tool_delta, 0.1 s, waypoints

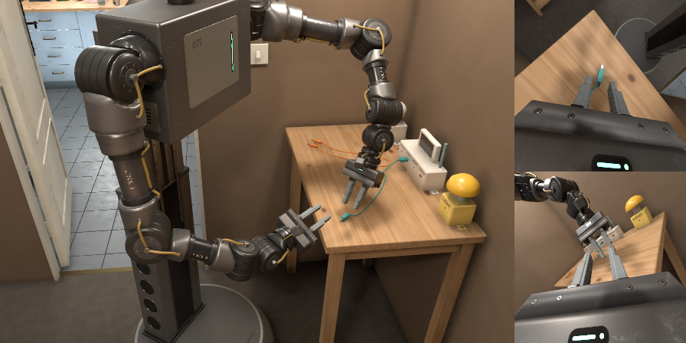R 180 759 983, 78 -17 60, 61 40 -68, 30. L 283 793 1081, -32 90 -29, -68 0 74, 30. Base. Camera 849, 0 53 85, 100 0 0

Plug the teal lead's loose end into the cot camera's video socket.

R499500499500500500500 L491501535500499499500 B500500500
